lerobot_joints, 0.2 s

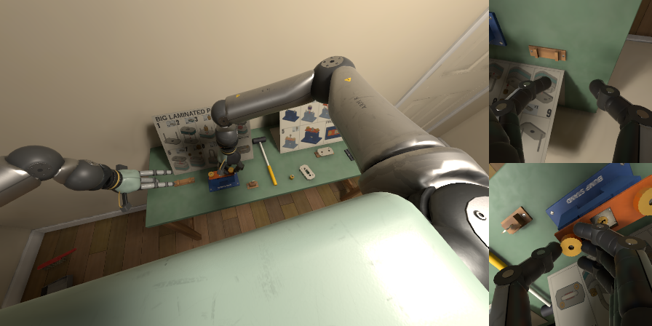R joints 87 18 -110 96 -69 -5 109, 482 -63 961, -1 0 -100, 53 85 0, 20, tips 0 -19 144, 23 12 145, 0 19 147, -23 15 145. L joints 71 69 -85 122 -64 -17 45, 468 268 1018, 25 -19 -95, 8 98 -18, 44, tips 0 31 145, 23 -103 129, 0 -30 147, -23 -103 129. Torso joints 889. Base. Head -16 58. Camera 121 -18 1601, 50 -15 -85, -28 -96 0
{"right_j1.pos": 86.6, "right_j2.pos": 18.4, "right_j3.pos": -109.9, "right_j4.pos": 96.3, "right_j5.pos": -69.3, "right_j6.pos": -5.2, "right_j7.pos": 109.1, "right_grip.pos": 16, "right_thumb_x.pos": 0.0, "right_thumb_y.pos": -19.0, "right_thumb_z.pos": 144.2, "right_index_x.pos": 23.0, "right_index_y.pos": 12.5, "right_index_z.pos": 145.3, "right_middle_x.pos": 0.0, "right_middle_y.pos": 19.2, "right_middle_z.pos": 146.8, "right_ring_x.pos": -23.0, "right_ring_y.pos": 14.6, "right_ring_z.pos": 145.3, "left_j1.pos": 70.9, "left_j2.pos": 68.9, "left_j3.pos": -85.3, "left_j4.pos": 122.5, "left_j5.pos": -63.8, "left_j6.pos": -16.8, "left_j7.pos": 44.6, "left_grip.pos": 35, "left_thumb_x.pos": 0.0, "left_thumb_y.pos": 31.5, "left_thumb_z.pos": 144.8, "left_index_x.pos": 23.0, "left_index_y.pos": -102.5, "left_index_z.pos": 129.0, "left_middle_x.pos": 0.0, "left_middle_y.pos": -30.1, "left_middle_z.pos": 146.6, "left_ring_x.pos": -23.0, "left_ring_y.pos": -102.5, "left_ring_z.pos": 128.9, "t1.pos": 889.2, "forward.pos": 0.0, "left.pos": 0.0, "turn_left.pos": 0.0, "pan.pos": -16.4, "tilt.pos": 58.5}

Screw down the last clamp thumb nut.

{"right_j1.pos": 84.1, "right_j2.pos": 19.1, "right_j3.pos": -106.5, "right_j4.pos": 95.7, "right_j5.pos": -72.0, "right_j6.pos": -7.3, "right_j7.pos": 131.8, "right_grip.pos": 4, "right_thumb_x.pos": 0.0, "right_thumb_y.pos": -11.8, "right_thumb_z.pos": 142.2, "right_index_x.pos": 23.0, "right_index_y.pos": 11.2, "right_index_z.pos": 145.3, "right_middle_x.pos": 0.0, "right_middle_y.pos": 11.6, "right_middle_z.pos": 144.9, "right_ring_x.pos": -23.0, "right_ring_y.pos": 12.7, "right_ring_z.pos": 145.3, "left_j1.pos": 70.7, "left_j2.pos": 68.9, "left_j3.pos": -85.4, "left_j4.pos": 122.4, "left_j5.pos": -63.5, "left_j6.pos": -17.0, "left_j7.pos": 44.3, "left_grip.pos": 35, "left_thumb_x.pos": 0.0, "left_thumb_y.pos": 31.4, "left_thumb_z.pos": 144.8, "left_index_x.pos": 23.0, "left_index_y.pos": -102.6, "left_index_z.pos": 128.8, "left_middle_x.pos": 0.0, "left_middle_y.pos": -30.2, "left_middle_z.pos": 146.6, "left_ring_x.pos": -23.0, "left_ring_y.pos": -102.6, "left_ring_z.pos": 128.8, "t1.pos": 891.0, "forward.pos": 0.0, "left.pos": 0.1, "turn_left.pos": 0.0, "pan.pos": -16.2, "tilt.pos": 58.4}
